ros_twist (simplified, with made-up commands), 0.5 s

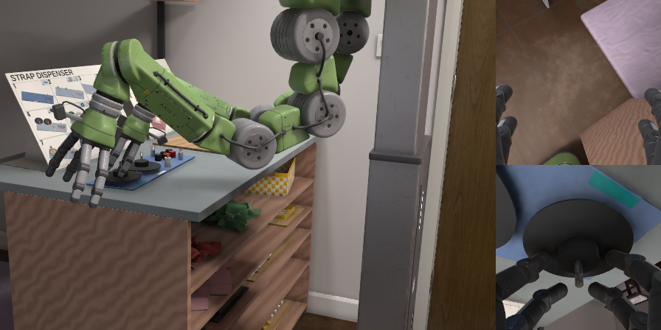R 617 103 46, 39 26 -88, -54 84 1, 54, tips 18 -35 147, 18 35 147, -18 18 146, -18 -20 146. L 425 542 132, 30 29 -91, 82 -57 8, 126, tips 18 74 147, 18 -74 147, -18 -74 147, -18 74 147. Base. Camera -258 1430 449, 34 -91 -24, -93 -36 3

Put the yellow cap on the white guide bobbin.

right_twist: {linear: {x: -0.001, y: -0.001, z: 0.027}, angular: {x: 0.00, y: 0.00, z: 0.00}}
right_gripper: {position: 0.053}
right_thumb: {thumb_x: 0.000, thumb_y: 0.009, thumb_z: 0.000}
right_index: {index_x: 0.000, index_y: -0.009, index_z: 0.000}
right_middle: {middle_x: 0.000, middle_y: 0.006, middle_z: 0.000}
right_ring: {ring_x: 0.000, ring_y: -0.003, ring_z: 0.000}
left_twist: {linear: {x: 0.000, y: 0.000, z: 0.000}, angular: {x: 0.00, y: 0.00, z: 0.00}}
left_gripper: {position: 0.126}
left_thumb: {thumb_x: 0.000, thumb_y: 0.000, thumb_z: 0.000}
left_index: {index_x: 0.000, index_y: 0.000, index_z: 0.000}
left_middle: {middle_x: 0.000, middle_y: 0.000, middle_z: 0.000}
left_ring: {ring_x: 0.000, ring_y: 0.000, ring_z: 0.000}
cmd_vel: {linear: {x: 0.000, y: 0.000}, angular: {z: 0.000}}
